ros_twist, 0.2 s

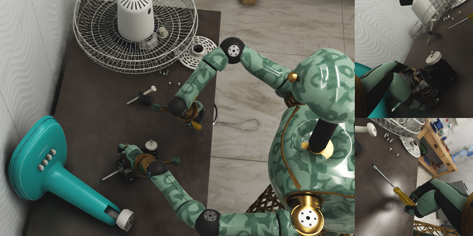R 362 -187 49, -7 16 -98, -49 -87 -11, 12, tips 13 25 104, 17 50 105, 3 49 105. L 530 -36 48, 15 -10 -98, -68 71 -18, 71, tips 4 1 103, 19 -84 106, 4 -81 105. Camera 373 714 1615, 2 -50 -86, -100 -9 3

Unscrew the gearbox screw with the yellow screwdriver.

right_twist: {linear: {x: 0.027, y: -0.024, z: 0.019}, angular: {x: 0.20, y: 0.03, z: 0.68}}
right_gripper: {position: 0.000}
right_thumb: {thumb_x: 0.000, thumb_y: 0.000, thumb_z: 0.000}
right_index: {index_x: 0.000, index_y: 0.000, index_z: 0.000}
right_middle: {middle_x: 0.000, middle_y: 0.000, middle_z: 0.000}
left_twist: {linear: {x: 0.000, y: 0.000, z: 0.000}, angular: {x: 0.00, y: 0.00, z: 0.00}}
left_gripper: {position: 0.056}
left_thumb: {thumb_x: 0.000, thumb_y: 0.000, thumb_z: 0.000}
left_index: {index_x: 0.000, index_y: 0.000, index_z: 0.000}
left_middle: {middle_x: 0.000, middle_y: 0.000, middle_z: 0.000}
